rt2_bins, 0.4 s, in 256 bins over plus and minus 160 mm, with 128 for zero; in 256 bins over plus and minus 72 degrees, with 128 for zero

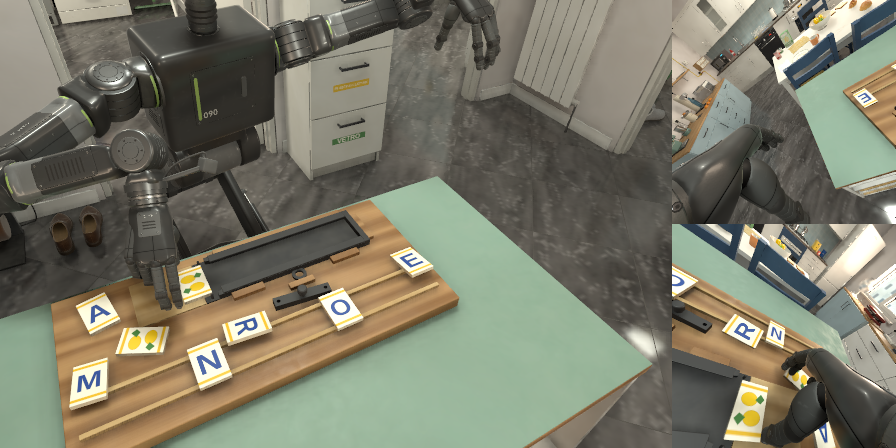R 455 -305 918, 1 0 -100, 90 -44 1, 84, tips 15 -3 124, 24 96 125, 6 96 125, -10 41 66, -21 40 59. L 448 377 1152, 0 0 -100, -100 0 0, 96, tips 15 12 123, 21 -106 124, 4 -106 125, -13 -107 122, -28 -104 102. Base. Camera 1032 -425 1532, -57 47 -67, 62 78 2

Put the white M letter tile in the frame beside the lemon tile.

0 155 63 128 133 125 62 32 128 128 128 128 128 128 128 128 128 128 128 128 128 128 128 128 128 128 128 128 128 0 128 128 128 128 128 128 128 128 128 128 128 128 128 128 128 128 128 128
